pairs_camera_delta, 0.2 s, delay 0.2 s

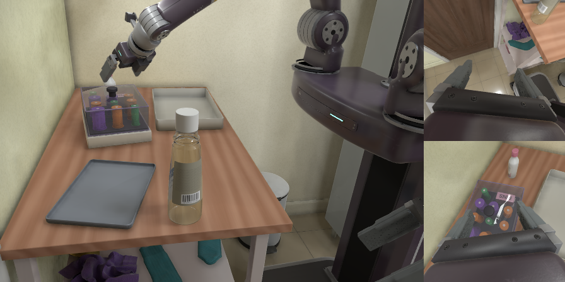R -257 -193 975, -56 38 74, 69 -28 67, 94. L 207 151 429, -72 58 39, 26 -31 92, 94. Camera 440, 5 -90 -43

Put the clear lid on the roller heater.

R: position x=+93 y=-16 z=-8 rotation rx=-0.2 ry=+0.5 rz=-0.1 | L: position x=+1 y=+0 z=+0 rotation rx=-0.1 ry=+0.0 rz=+0.0
